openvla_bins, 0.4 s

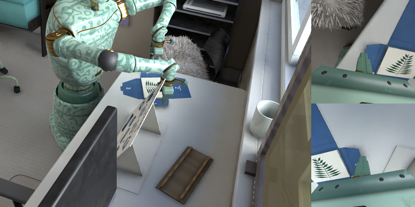R 44 -10 1576, -9 74 67, 12 67 -73, 0. L 2 -235 1830, -8 77 63, 13 64 -76, 0. Base. Camera 1065, 9 -75 -65

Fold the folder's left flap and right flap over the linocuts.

128 135 130 126 129 127 1 127 131 135 132 128 128 3 128 128 128
